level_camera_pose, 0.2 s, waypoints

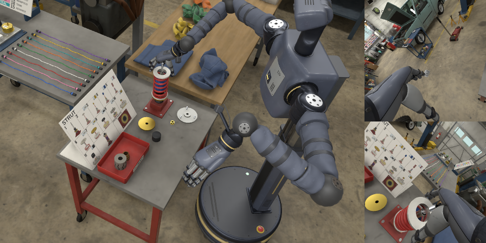R 38 1246 1401, -1 100 0, -98 -1 21, 96, tips 15 -12 123, 24 105 125, 6 106 126, -10 40 66, -22 39 60. L 172 960 626, 0 100 0, 87 0 50, 96, tips 15 12 123, 21 -106 124, 4 -106 125, -13 -107 122, -28 -104 102. Base. Camera 1512, 9 76 65, 99 -11 0
R509812600499600500402499521096t500500500i500500500m500500500r500500500l500500500 L543740406500600500587500550096t500500500i500500500m500500500r500500500l500500500 B500500500

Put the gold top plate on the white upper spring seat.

R509807600t500501500m500499500
